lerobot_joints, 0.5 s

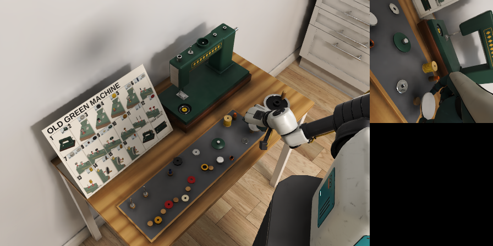R joints -46 46 101 -21 -44 64, 208 -528 55, -13 -40 -91, 94 -34 2, 31, tips 16 15 124, 16 79 125, 6 44 66, -10 41 59, -22 41 53. Torso joints 427. Base. Camera 261 391 1222, 15 -59 -80, -97 -24 0
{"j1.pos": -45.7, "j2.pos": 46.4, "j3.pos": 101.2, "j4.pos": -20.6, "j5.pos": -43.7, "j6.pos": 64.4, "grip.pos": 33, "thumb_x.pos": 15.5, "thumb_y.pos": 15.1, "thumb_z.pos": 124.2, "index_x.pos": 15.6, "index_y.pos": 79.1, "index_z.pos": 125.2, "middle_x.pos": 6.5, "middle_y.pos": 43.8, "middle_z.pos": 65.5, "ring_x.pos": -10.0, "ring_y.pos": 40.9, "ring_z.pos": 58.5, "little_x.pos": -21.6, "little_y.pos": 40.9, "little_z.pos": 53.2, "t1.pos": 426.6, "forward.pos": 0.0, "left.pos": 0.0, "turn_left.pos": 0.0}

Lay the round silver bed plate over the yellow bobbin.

{"j1.pos": -36.5, "j2.pos": 49.2, "j3.pos": 102.6, "j4.pos": -8.8, "j5.pos": -42.0, "j6.pos": 45.8, "grip.pos": 17, "thumb_x.pos": 15.9, "thumb_y.pos": 22.5, "thumb_z.pos": 123.4, "index_x.pos": 15.8, "index_y.pos": 71.9, "index_z.pos": 124.5, "middle_x.pos": 6.5, "middle_y.pos": 44.8, "middle_z.pos": 64.1, "ring_x.pos": -10.5, "ring_y.pos": 41.3, "ring_z.pos": 58.2, "little_x.pos": -21.5, "little_y.pos": 40.9, "little_z.pos": 52.3, "t1.pos": 426.6, "forward.pos": -0.2, "left.pos": 0.1, "turn_left.pos": 0.0}
